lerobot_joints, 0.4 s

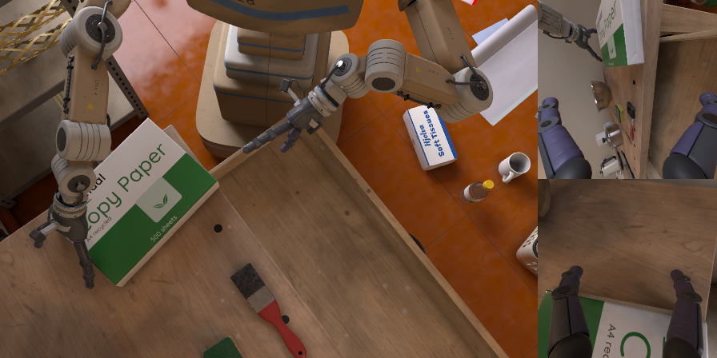R joints 113 8 -129 30 -51 9 -117, 738 -337 205, 66 -20 -72, -44 -89 -15, 126, tips 0 -74 146, 0 74 147. L joints 85 32 -54 129 -70 -34 124, 467 38 264, 62 -65 -44, -32 31 -90, 126, tips 0 102 126, 0 -102 129. Torso joints 284. Camera 771 95 1323, -23 -3 -97, -14 99 0
{"right_j1.pos": 112.9, "right_j2.pos": 8.1, "right_j3.pos": -129.2, "right_j4.pos": 30.4, "right_j5.pos": -50.7, "right_j6.pos": 8.6, "right_j7.pos": -116.7, "right_grip.pos": 100, "right_thumb_x.pos": 0.0, "right_thumb_y.pos": -74.4, "right_thumb_z.pos": 146.1, "right_index_x.pos": 0.0, "right_index_y.pos": 73.7, "right_index_z.pos": 146.7, "left_j1.pos": 84.8, "left_j2.pos": 32.4, "left_j3.pos": -54.4, "left_j4.pos": 129.4, "left_j5.pos": -69.7, "left_j6.pos": -33.7, "left_j7.pos": 123.7, "left_grip.pos": 100, "left_thumb_x.pos": 0.0, "left_thumb_y.pos": 101.9, "left_thumb_z.pos": 126.2, "left_index_x.pos": 0.0, "left_index_y.pos": -101.9, "left_index_z.pos": 128.9, "t1.pos": 284.4}

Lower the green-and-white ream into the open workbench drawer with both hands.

{"right_j1.pos": 112.7, "right_j2.pos": 7.5, "right_j3.pos": -128.2, "right_j4.pos": 29.5, "right_j5.pos": -55.2, "right_j6.pos": 12.4, "right_j7.pos": -115.5, "right_grip.pos": 100, "right_thumb_x.pos": 0.0, "right_thumb_y.pos": -74.4, "right_thumb_z.pos": 146.1, "right_index_x.pos": 0.0, "right_index_y.pos": 73.6, "right_index_z.pos": 146.8, "left_j1.pos": 83.6, "left_j2.pos": 31.4, "left_j3.pos": -55.1, "left_j4.pos": 128.6, "left_j5.pos": -68.8, "left_j6.pos": -35.3, "left_j7.pos": 122.2, "left_grip.pos": 100, "left_thumb_x.pos": 0.0, "left_thumb_y.pos": 102.5, "left_thumb_z.pos": 125.9, "left_index_x.pos": 0.0, "left_index_y.pos": -102.2, "left_index_z.pos": 128.7, "t1.pos": 284.4}
